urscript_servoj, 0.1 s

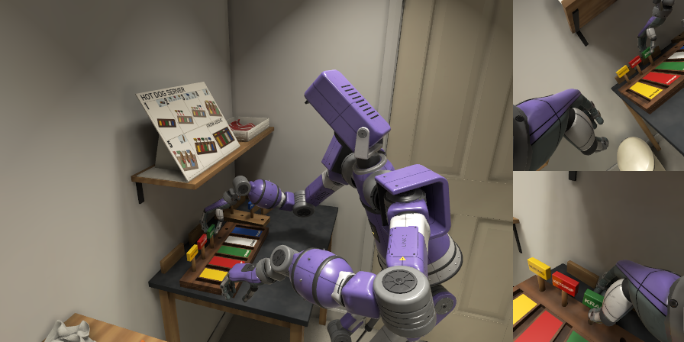R joints 49 31 -4 98 34 -72 30, 597 -279 112, 16 32 -94, 96 -26 7, 27, tips 15 26 125, 21 68 126, 3 68 126, -13 68 122. L joints 102 66 -95 124 36 -37 53, 505 147 142, 22 -13 -97, -84 48 -26, 25, tips 15 -27 124, 21 -67 125, 4 -67 126, -13 -67 122. Torso joints 425. Base. Camera 523 907 792, -9 -94 -34, -99 11 -2
servoj([0.8544, 0.5360, -0.0674, 1.7141, 0.5871, -1.2564, 0.5154]) # right
rq_move(184) # right
set_thumb([0.015, 0.026, 0.125]) # right
set_index([0.021, 0.068, 0.126]) # right
set_middle([0.003, 0.068, 0.126]) # right
set_ring([-0.013, 0.068, 0.122]) # right
servoj([1.7841, 1.1455, -1.6532, 2.1581, 0.6204, -0.6538, 0.9197]) # left
rq_move(189) # left
set_thumb([0.015, -0.027, 0.124]) # left
set_index([0.021, -0.067, 0.125]) # left
set_middle([0.004, -0.067, 0.126]) # left
set_ring([-0.013, -0.067, 0.122]) # left
set_torso([0.425])
set_base([0.000, 0.000, 0.0000])

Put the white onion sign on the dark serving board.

servoj([0.8596, 0.5381, -0.0668, 1.7190, 0.5889, -1.2656, 0.5183]) # right
set_index([0.022, 0.068, 0.126]) # right
set_ring([-0.013, 0.067, 0.121]) # right
rq_move(188) # left
set_index([0.021, -0.066, 0.125]) # left
set_middle([0.004, -0.066, 0.125]) # left
